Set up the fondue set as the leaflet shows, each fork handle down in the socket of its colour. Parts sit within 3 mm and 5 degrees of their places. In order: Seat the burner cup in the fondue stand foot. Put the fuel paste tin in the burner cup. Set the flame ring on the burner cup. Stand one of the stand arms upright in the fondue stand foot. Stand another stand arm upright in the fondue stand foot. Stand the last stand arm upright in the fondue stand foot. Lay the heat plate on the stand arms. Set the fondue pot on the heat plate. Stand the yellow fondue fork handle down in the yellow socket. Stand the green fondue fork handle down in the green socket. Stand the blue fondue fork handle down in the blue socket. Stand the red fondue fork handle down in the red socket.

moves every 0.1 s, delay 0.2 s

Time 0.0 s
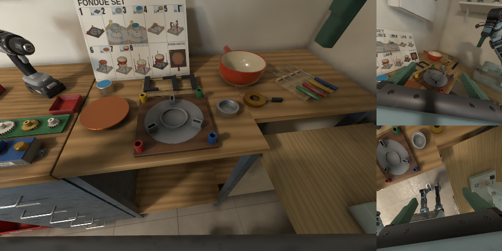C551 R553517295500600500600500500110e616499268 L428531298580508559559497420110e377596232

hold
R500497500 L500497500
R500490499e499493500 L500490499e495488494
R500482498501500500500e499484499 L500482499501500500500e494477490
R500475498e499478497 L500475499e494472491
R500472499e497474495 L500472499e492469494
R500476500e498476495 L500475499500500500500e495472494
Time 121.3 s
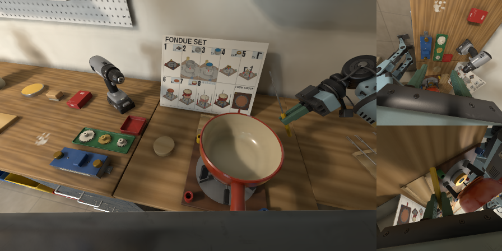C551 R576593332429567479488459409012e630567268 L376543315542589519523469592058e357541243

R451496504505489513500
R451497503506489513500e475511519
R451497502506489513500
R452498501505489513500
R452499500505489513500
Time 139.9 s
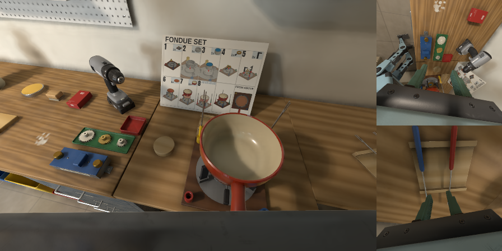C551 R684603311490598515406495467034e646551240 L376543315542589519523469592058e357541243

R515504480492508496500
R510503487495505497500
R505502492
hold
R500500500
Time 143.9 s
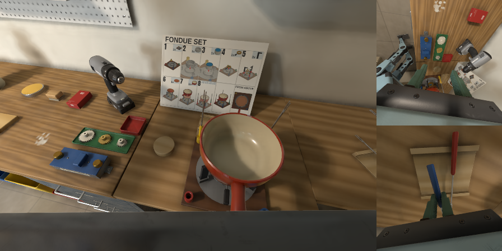C551 R681606312490599513407495463012e646551239 L376543315542589519523469592058e357541243

R460499510504483507500
R458501508504483507500
R457502505503484508500
R457501503503484508500
R457501500503484508500
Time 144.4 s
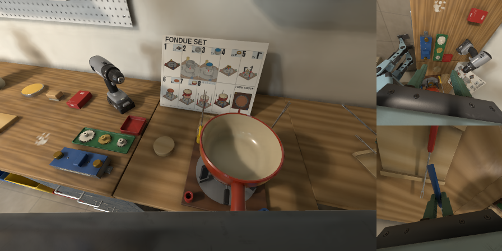C551 R659605318473595516425489435012e646552238 L376543315542589519523469592058e357541243

R456501498503484508500
R456501496502484509500
R456501493502484509500e500499500
R456501491503484509500
R457499489503484510500
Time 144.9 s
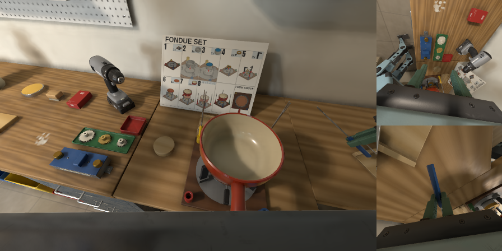C551 R635606318454589509450483415012e646553237 L376543315542589519523469592058e357541243

R457499487502485511500
R457498486502485511500
R458497483501485511500
R458496481501486511500
R459495480502486512500
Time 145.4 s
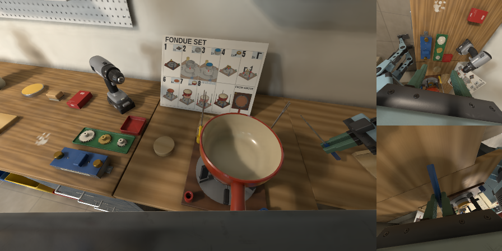C551 R610606312438578497481481404012e646553237 L376544315542589519523469592058e357541243

R460495478502486512500
R462493477501487512500
R463492476500487513500
R464491474500487514500
R465490473500488514500
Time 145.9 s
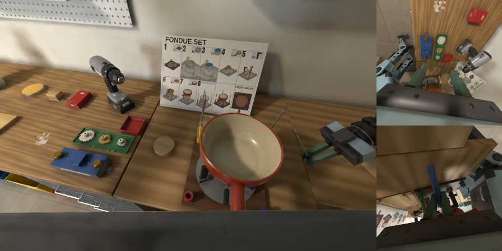C551 R587603300425563481512484402012e646555237 L376544315542589519523469592058e357541243

R467488472500489515500
R468487472500489515500
R470487472499490515500
R471486471498491515500
R473487471497491516500e498508502
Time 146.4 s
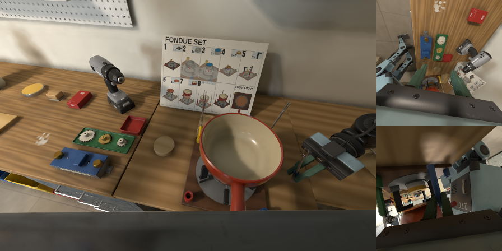C551 R568597285417541463537491408012e645559237 L376544315542589519523469592058e357541243

R476488473496492516500e497511502
R479492477495495515500
R483497481494496513500
R488500487494497510500
R492501492495499506500
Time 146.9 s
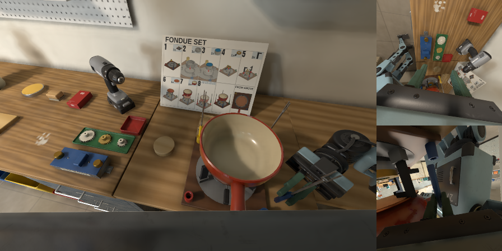C551 R554591270415513449552499414012e644565237 L376544315542589519523469592058e357541243

R496501496
R499500499
hold
hold
hold
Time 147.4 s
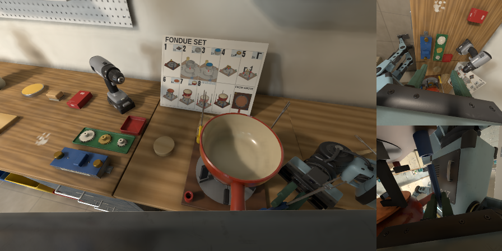C551 R550591266416501446554499416012e642570237 L376544315542589519523469592058e357541243

R499504500
R499508500501500501500
R499510500
R500509500
R500509500
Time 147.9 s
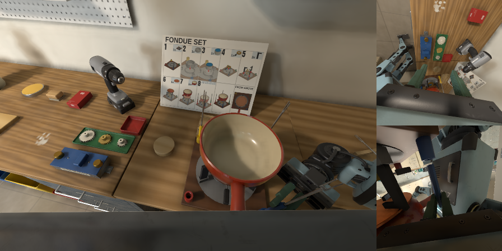C551 R549593266416501446554500416012e642571237 L376544315542589519523469592058e357541243

R500510499
R500512500
R500512500
R500511500
R500510500
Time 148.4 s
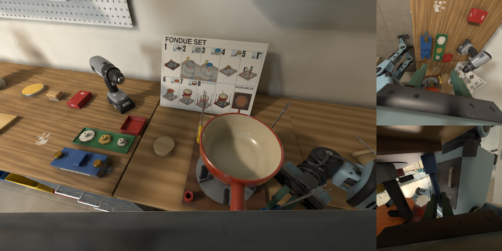C551 R549599266416501446554500416012e640574237 L376544315542589519523469592058e357541243

R500506500
hold
hold
R500501500500500500516
hold
hold
